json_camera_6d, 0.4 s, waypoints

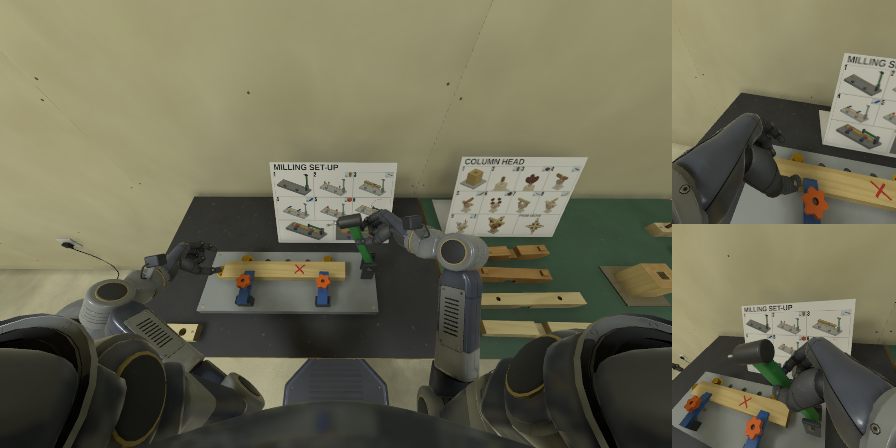R 60 30 567, -74 39 55, 1 -81 58, 5, tips 15 33 124, 16 61 125, 7 44 69, -10 40 61, -21 40 55. L -344 99 633, 57 21 79, 45 73 -52, 36, tips 15 -11 124, 15 -82 125, 7 -43 74, -10 -40 66, -21 -39 60. Base. Head 0 54. Camera 715, 0 -58 -81
{"right": {"position": [0.060, 0.030, 0.567], "rotation": [-0.670, -0.438, -0.599, 0.010, -0.812, 0.584], "gripper": 0.005, "thumb": [0.015, 0.033, 0.124], "index": [0.016, 0.061, 0.125], "middle": [0.007, 0.044, 0.069], "ring": [-0.010, 0.040, 0.061], "little": [-0.021, 0.040, 0.055]}, "left": {"position": [-0.344, 0.099, 0.633], "rotation": [0.687, -0.651, -0.323, 0.445, 0.728, -0.521], "gripper": 0.036, "thumb": [0.015, -0.011, 0.124], "index": [0.015, -0.082, 0.125], "middle": [0.007, -0.043, 0.074], "ring": [-0.010, -0.040, 0.066], "little": [-0.021, -0.039, 0.060]}, "base": [0.000, 0.000, 0.000], "head": [-0.001, 0.950]}

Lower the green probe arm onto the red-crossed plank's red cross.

{"right": {"position": [-0.004, 0.054, 0.599], "rotation": [-0.841, -0.320, -0.436, 0.006, -0.811, 0.585], "gripper": 0.000, "thumb": [0.018, 0.059, 0.113], "index": [0.020, 0.035, 0.113], "middle": [0.007, 0.044, 0.065], "ring": [-0.010, 0.041, 0.058], "little": [-0.021, 0.040, 0.052]}, "left": {"position": [-0.344, 0.099, 0.634], "rotation": [0.686, -0.652, -0.323, 0.445, 0.727, -0.522], "gripper": 0.037, "thumb": [0.016, -0.012, 0.124], "index": [0.015, -0.082, 0.125], "middle": [0.007, -0.043, 0.074], "ring": [-0.010, -0.040, 0.066], "little": [-0.021, -0.039, 0.060]}, "base": [0.000, 0.000, 0.000], "head": [-0.001, 0.950]}
